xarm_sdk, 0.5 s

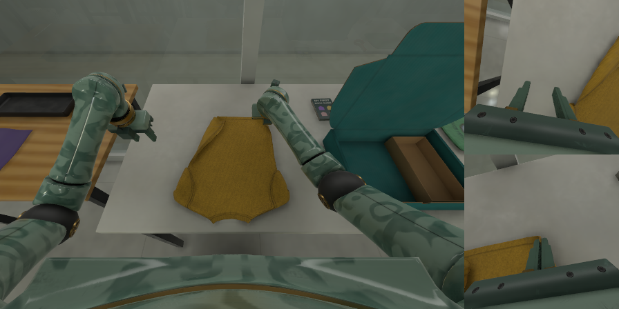R 655 -134 40, 56 -7 -82, -4 -100 6, 3. L 491 282 111, 21 1 -98, 0 -100 0, 45. Base. Head 0 57. Camera 134 0 565, 54 0 -84, 0 -100 0
right.set_servo_cartesian([654.6, -133.5, 40.1, 175.9, -34.3, 0.0])
right.set_gripper_position(20)
left.set_servo_cartesian([490.5, 282.2, 111.5, -179.7, -11.9, 0.2])
left.set_gripper_position(350)
base.move(0.0, 0.0, 0.0)
head.move(0.0, 57.3)

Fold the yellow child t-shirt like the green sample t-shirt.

right.set_servo_cartesian([646.1, -102.9, 58.2, 169.5, -34.2, 0.2])
right.set_gripper_position(8)
left.set_servo_cartesian([490.4, 282.4, 111.5, -179.8, -11.9, 0.2])
base.move(0.2, 0.0, 0.0)
head.move(0.0, 57.2)
